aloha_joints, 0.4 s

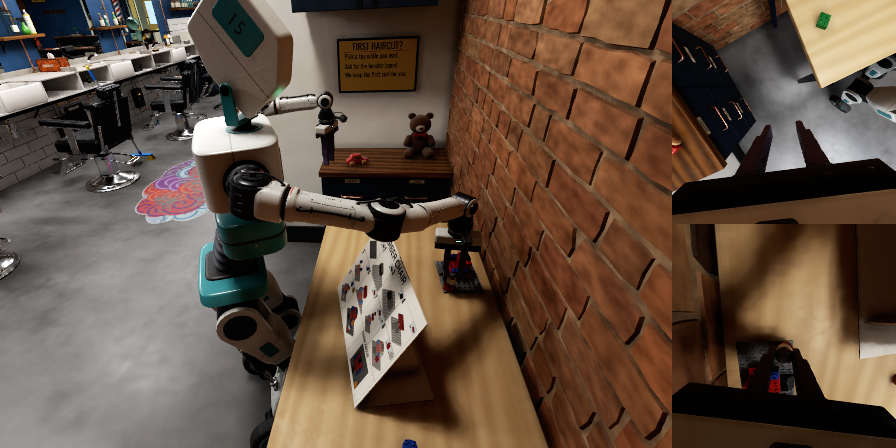R joints 77 24 -90 46 -95 78 -38, 613 -256 62, 0 0 -100, -87 50 0, 30. L joints 88 78 -84 98 90 -95 -22, 420 460 219, 0 0 -100, -66 -75 0, 44. Torso joints 348. Base. Camera 43 -996 819, 22 82 -53, 96 -29 -5
[1.544, 1.367, -1.460, 1.706, 1.577, -1.657, -0.383, 0.35, 1.342, 0.415, -1.572, 0.796, -1.661, 1.360, -0.657, 0.24, 0.348, 0.000, 0.000, 0.000]

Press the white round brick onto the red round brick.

[1.544, 1.367, -1.460, 1.706, 1.577, -1.657, -0.383, 0.35, 1.323, 0.401, -1.577, 0.793, -1.668, 1.340, -0.653, 0.00, 0.348, 0.000, 0.000, 0.000]
